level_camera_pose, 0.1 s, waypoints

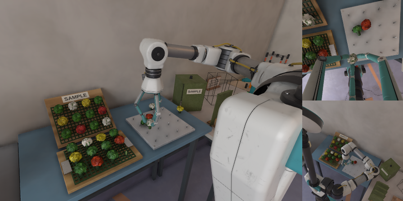R 21 416 597, 1 100 0, 100 -1 -9, 30, tips 0 -20 199, 19 11 198, -19 10 199. Base. Camera 1345, 3 47 88, 100 -6 0
R505604399501600500600499491030t500500500i500500500m500500500 B500500500

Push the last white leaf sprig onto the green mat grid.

R487605379500600499600500492015t500507498i490495497m510494497 B500499500
